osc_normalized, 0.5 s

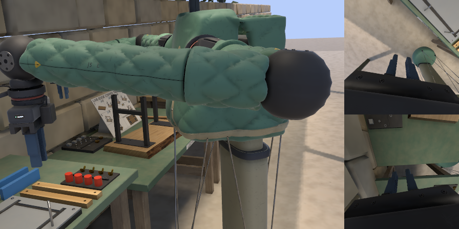R 585 -657 1114, -1 0 -100, -89 46 0, 22. L 598 532 1222, 0 0 -100, -24 -97 0, 22. Base. Camera 497 1268 1491, -24 -93 -27, -96 27 -6

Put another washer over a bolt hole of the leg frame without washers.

[-0.077, -0.452, -0.584, 0.005, -0.004, -0.572, 0.59, 0.000, -0.002, 0.001, 0.000, 0.000, 0.000, 0.59, 0.000, 0.000, 0.000]
